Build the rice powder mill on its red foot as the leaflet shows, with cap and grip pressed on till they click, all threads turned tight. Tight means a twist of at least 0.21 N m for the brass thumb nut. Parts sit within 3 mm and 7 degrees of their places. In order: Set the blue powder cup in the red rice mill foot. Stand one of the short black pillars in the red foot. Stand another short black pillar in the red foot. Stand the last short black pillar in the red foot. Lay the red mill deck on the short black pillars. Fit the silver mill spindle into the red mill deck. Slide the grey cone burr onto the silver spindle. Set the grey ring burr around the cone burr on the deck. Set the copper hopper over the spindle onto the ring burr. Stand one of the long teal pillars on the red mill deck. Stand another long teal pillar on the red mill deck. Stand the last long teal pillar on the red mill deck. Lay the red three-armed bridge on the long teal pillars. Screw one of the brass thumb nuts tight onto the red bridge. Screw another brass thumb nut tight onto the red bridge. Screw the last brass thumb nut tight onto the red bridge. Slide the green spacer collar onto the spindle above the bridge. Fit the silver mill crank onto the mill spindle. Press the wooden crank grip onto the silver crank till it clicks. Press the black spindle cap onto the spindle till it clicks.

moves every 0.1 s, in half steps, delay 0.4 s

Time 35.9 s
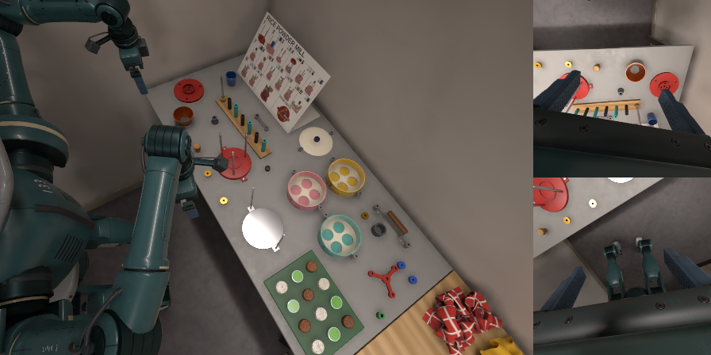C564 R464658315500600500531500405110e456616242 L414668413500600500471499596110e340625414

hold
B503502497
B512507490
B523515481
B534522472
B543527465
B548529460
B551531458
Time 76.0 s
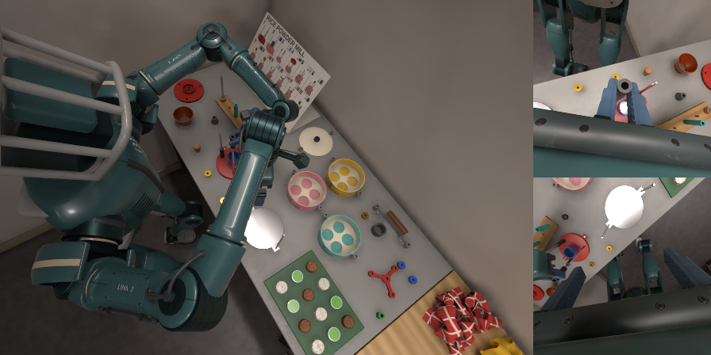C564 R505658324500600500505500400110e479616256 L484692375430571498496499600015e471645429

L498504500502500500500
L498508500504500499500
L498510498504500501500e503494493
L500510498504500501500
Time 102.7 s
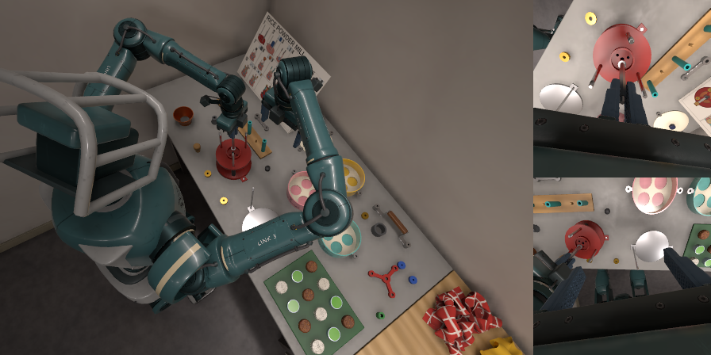C564 R521661365500600500574500433110e537622294 L484700387500600501547499588008e417638419

L495522517481500493500
L494520515479500493500
L496516515481500493500
L496512515485500494500
L497510509491500497500
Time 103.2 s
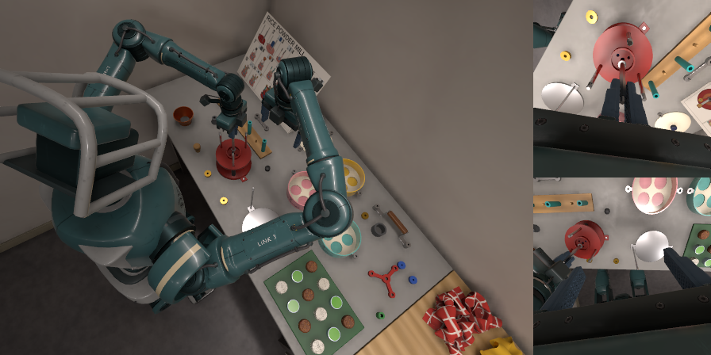C564 R521661365500600500574500433110e537622294 L484703389503600494547504588008e413643422

L498508502
L499504504
L499502504
L501500496511500502500
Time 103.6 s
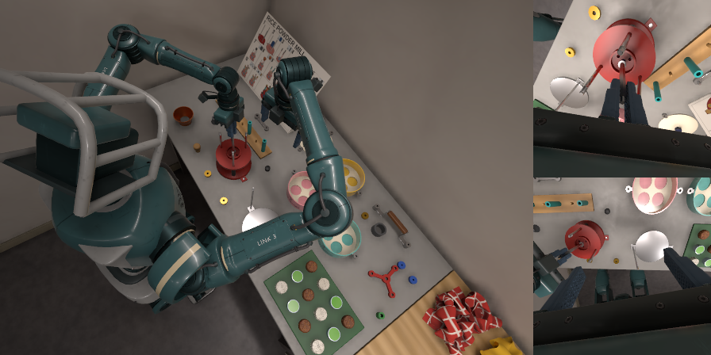C564 R521661365500600500574500433110e537622294 L483706392507598481547513587008e408648425

L505502483521500507500e536470484
L508504476528500510500
L508506476528500508500
L506508485517500505500
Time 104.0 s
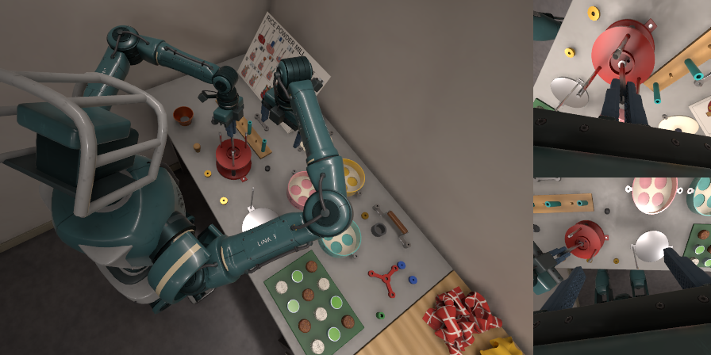C564 R521661365500600500574500433110e537622294 L483707393507598481547514587008e408648425

L501508494
hold
hold
L500500500
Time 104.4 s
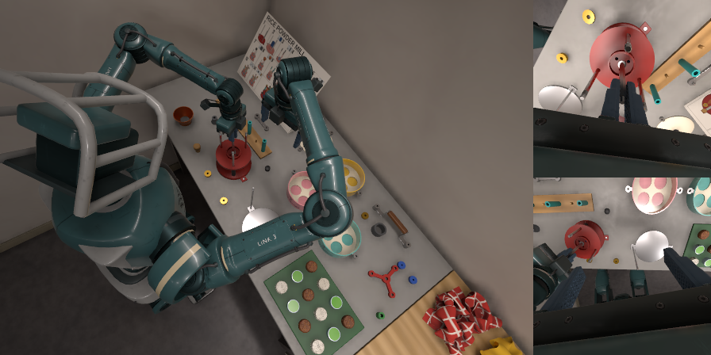C564 R521661365500600500574500433110e537622294 L484708388501600500547499588008e418642420

hold
L500500500498500500515
hold
hold
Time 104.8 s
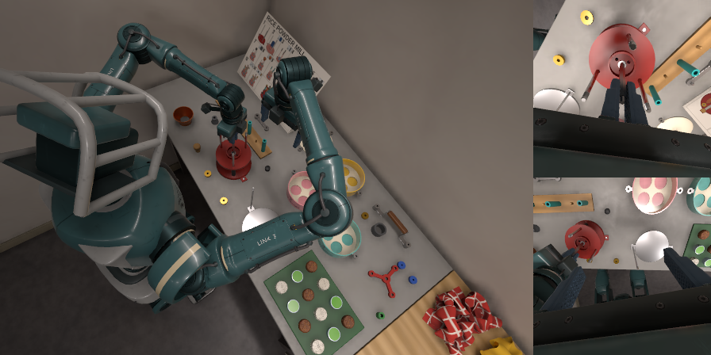C564 R521661365500600500574500433110e537622294 L484709388501600501547499588008e418643420

hold
L500496500
L500474500
L500446500
L500422502500498500500
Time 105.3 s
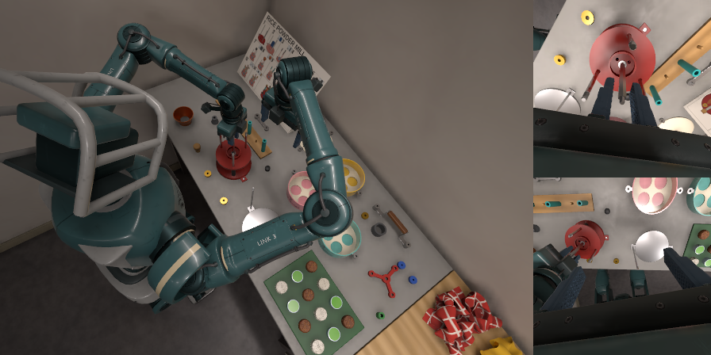C564 R521661365500600500574500433110e537622294 L484709388501600500547500588023e418643420

L499412504500492502522e492456489
L492434511499478506500e491464491
L485466521498464511500e491480495
L481498531496448515500e490496502
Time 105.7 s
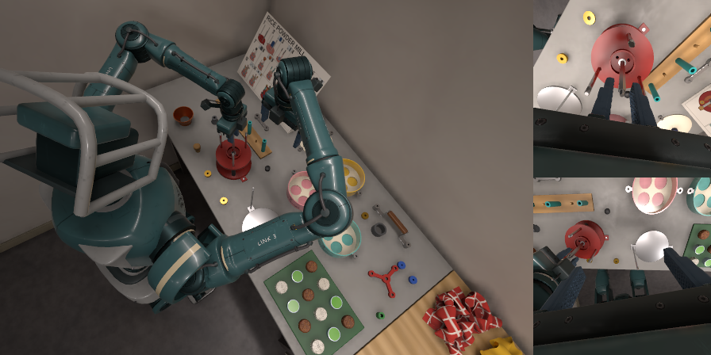C564 R521661365500600500574500433110e537622294 L484701388501600500547500588023e416639420

L477520536495438517500e491506506
L475530536493434519500e489514510
L475532536493432519500e489514510
L475530536495432519500
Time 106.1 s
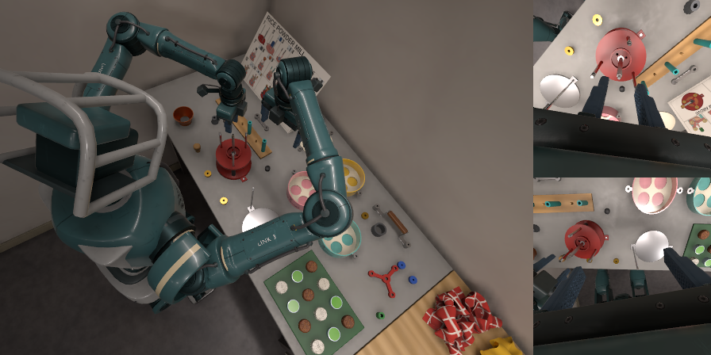C564 R521661365500600500574500432110e537622294 L482689391496600499528503596045e414634419

L477530536495434519500
L477530536495434519500
L477530536495434517500
L479528536495432517500e481512509
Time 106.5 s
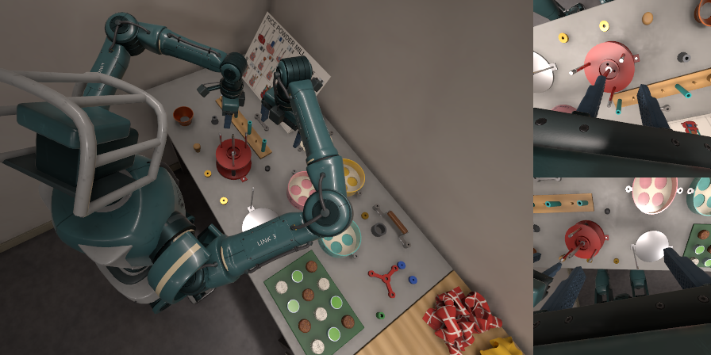C564 R521661365500600500574500433110e537622294 L477695399485598489478508597045e412636421

L479530536495432517500e481514509
L481528535492434513500e471516511
L483530535487434508500e462524514
L485530535484432501500e450528516
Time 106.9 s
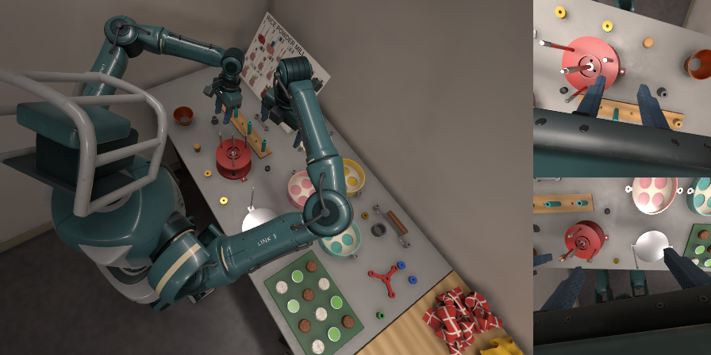C564 R521661365500600500574500433110e537622294 L472702406481595476433505574045e408640423

L488530536483432497500e439528514
L490528536483434495500e435528511
L490526536483434493500e435528509
L490526538483434493500e434526505
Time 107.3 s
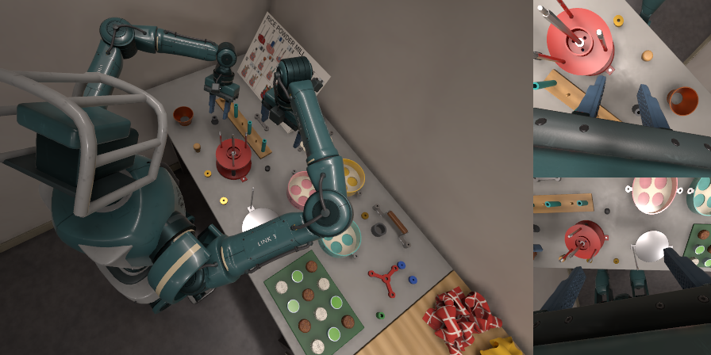C564 R521661365500600500574500433110e537622294 L469708414489591460406502533045e400645426

L490528540481434495500e435526500
L491528542481432495500e439522498
L491528542483432493500
L489532542483434493500
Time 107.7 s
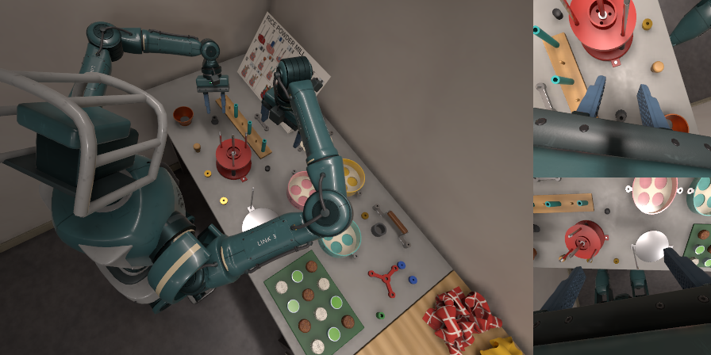C564 R521661365500600500574500433110e537622294 L466714422516585449402508483045e387651428

L489542542483436495500
L490562536485446496500
L492580528489460498500
L497574517495478497500
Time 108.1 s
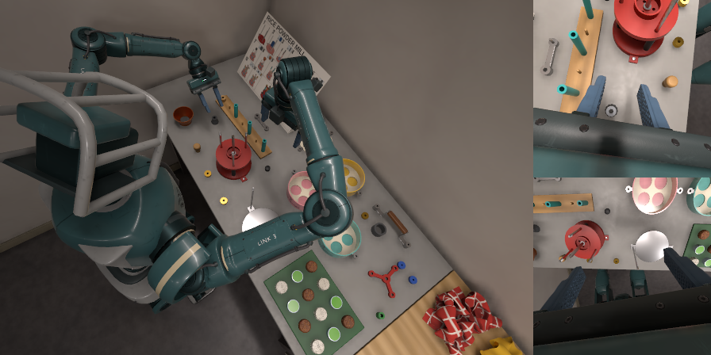C564 R521661365500600500574500433110e537622294 L465720430544577453423506436045e373656427

L499554506500492498500
L500528500
L500510500
hold
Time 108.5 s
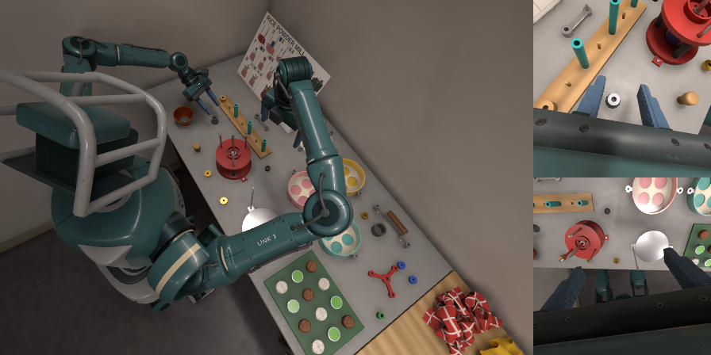C564 R521661365500600500574500433110e537622294 L463734437561571465450499413045e369664426

hold
L500516498498500500500
L500532498498498500500
L500538500
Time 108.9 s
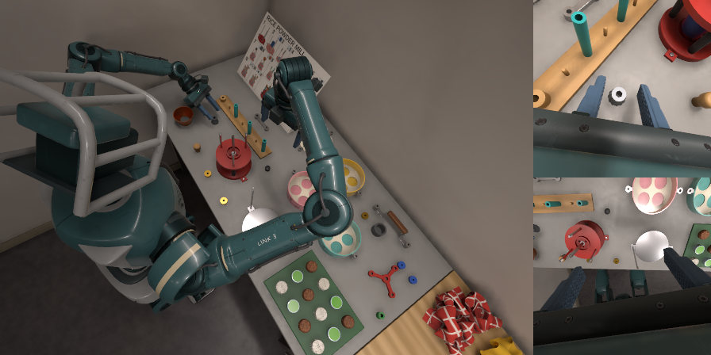C564 R521661365500600500574500433110e537622294 L463739438562570466452500412045e370666426

L500532500e506524499
L500518500e504518499
L500506500e498508498
hold
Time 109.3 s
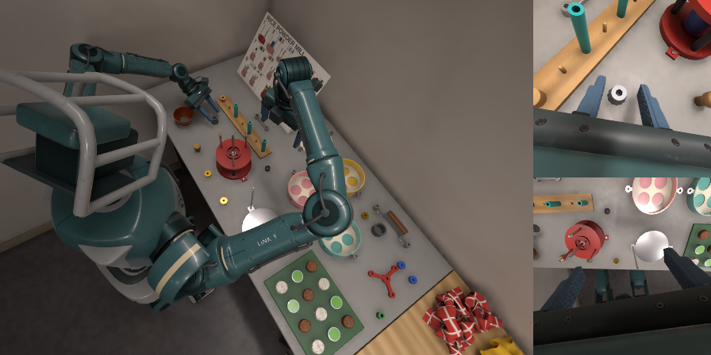C564 R521661365500600500574500433110e537622294 L463744438562570466453499412045e371669426

L500500500500500500460
L500498500500500500460
L500500500500500500460
hold
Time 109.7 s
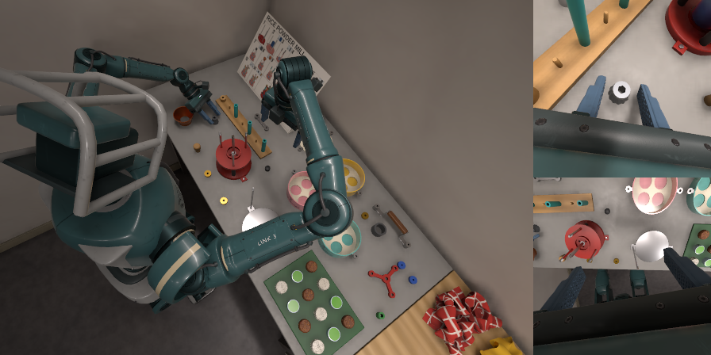C564 R521661365500600500574500433110e537622294 L463747438562570466453499412045e371671425

hold
hold
hold
hold
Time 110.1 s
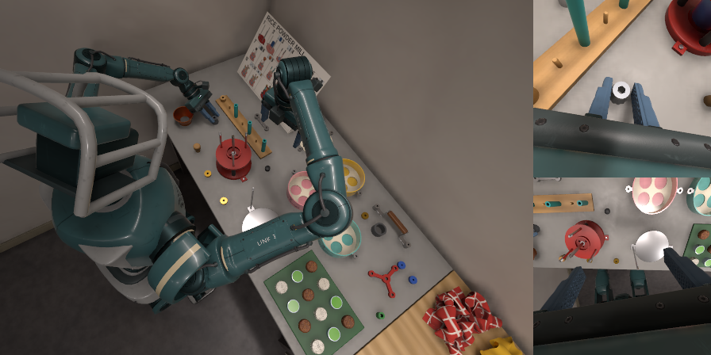C564 R521661365500600500574500433110e537622294 L463747438562570466453499412021e371671425

L500474500
L502444498500502500500
L505412491500506500500
L509398478500512500500
L516396463500520500500e496454503
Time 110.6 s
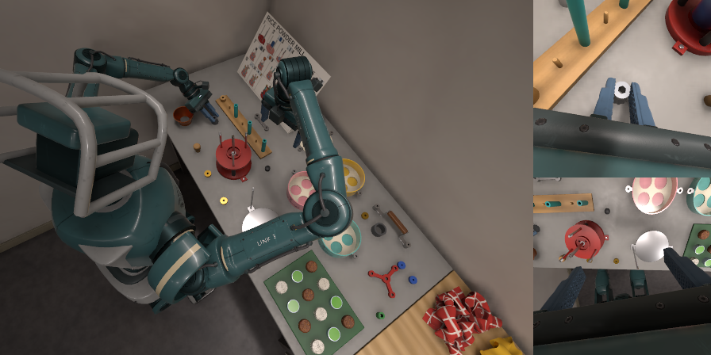C564 R521661366500600500574500433110e537622294 L463745437562570466453499412020e371670425

L526402445500530500500
L531414430500538500500
L534422422500544500500
L537430415498548500500
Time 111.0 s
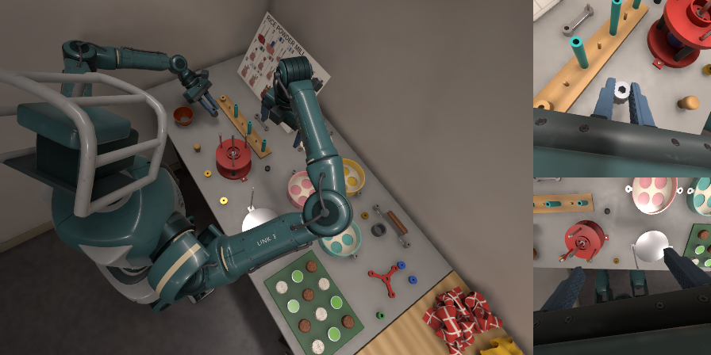C564 R521661365500600500574500433110e537622294 L465725433559571461445500416020e368662425

L539434413498550500500e566472508
L539434413498550500500e574468504
L537434415500550500500
L535434415500550498500
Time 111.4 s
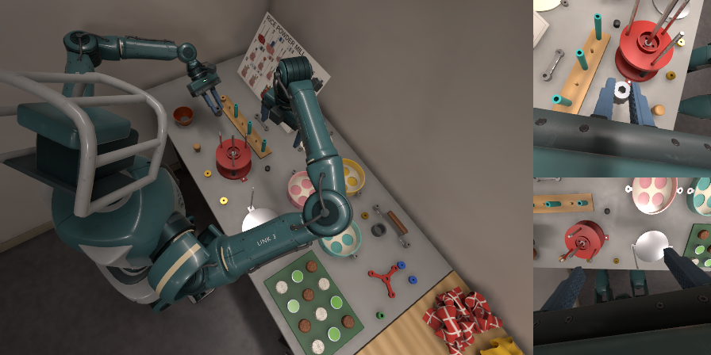C564 R521661365500600500574500433110e537622294 L471708417544571445422499437020e376656427

L533438418500548498500
L531450428498542500500
L525468443498534500500
L515498465500520500500e541492489
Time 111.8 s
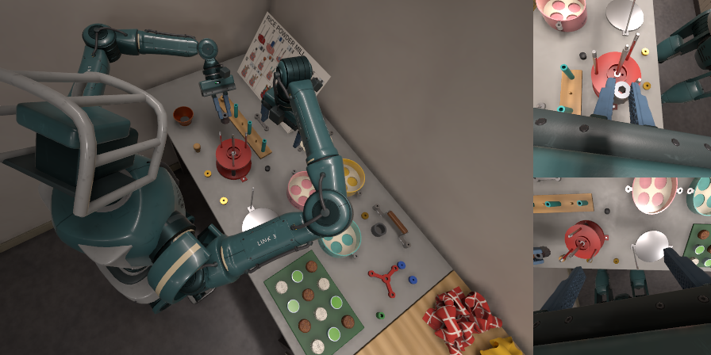C564 R521661365500600500574500433110e537622294 L479694399520571433404499470020e393650427

L505522483500510500500
L501522496
hold
hold
